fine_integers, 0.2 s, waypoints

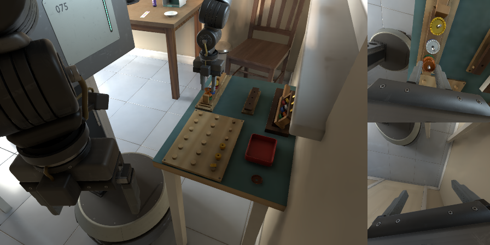R 480 -370 272, 0 0 -100, 88 47 0, 110. L 381 279 65, 0 0 -100, 100 7 0, 31. Camera 696 -455 588, -39 64 -66, 88 48 -5
48021,-36962,27236,-16232,-26889,-13,11000,38111,27914,6510,21423,22896,-5,3150

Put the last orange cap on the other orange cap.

48023,-36957,27235,-16233,-26888,-11,11000,38124,27913,5997,21413,22889,0,40
